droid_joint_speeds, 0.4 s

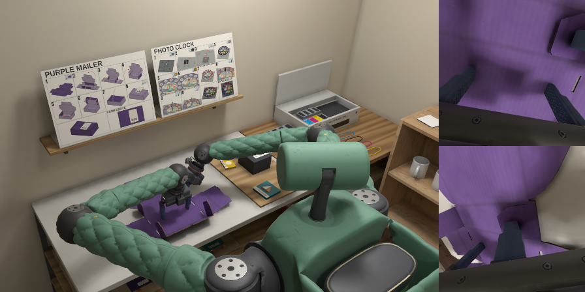R joints 83 38 -102 88 113 -48 38, 852 -80 23, 1 57 -82, -1 -82 -57, 0. L joints 83 26 -100 98 76 -76 74, 775 -8 16, 10 0 -100, -1 -100 0, 108. Torso joints 710. Base. Camera -456 705 1285, 67 -50 -55, -58 -81 4

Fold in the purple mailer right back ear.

[0.17, 0.05, -0.01, 0.00, 0.00, -0.40, -0.52, 0.85, 0.00, 0.00, 0.00, 0.00, 0.00, 0.00, 0.00, 0.01, -0.001, 0.000, 0.000, 0.000]
